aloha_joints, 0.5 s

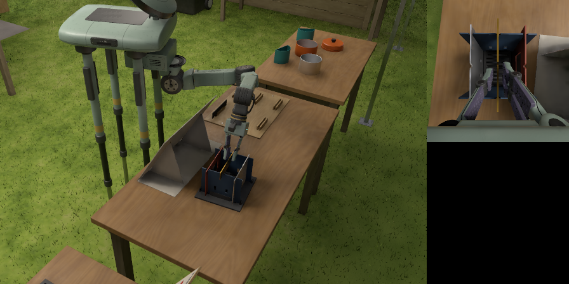R joints -5 99 75 95 75 79 11, 571 -457 155, -11 -41 -90, -97 24 0, 19. Torso joints 609. Base. Camera 662 -1733 1183, -10 79 -60, 99 15 3
[-0.079, 1.723, 1.305, 1.663, 1.306, 1.384, 0.185, 0.16, 0.609, 0.000, 0.000, 0.000]

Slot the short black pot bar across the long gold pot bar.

[-0.103, 1.767, 1.223, 1.624, 1.250, 1.468, 0.203, 0.25, 0.609, 0.000, 0.000, 0.000]
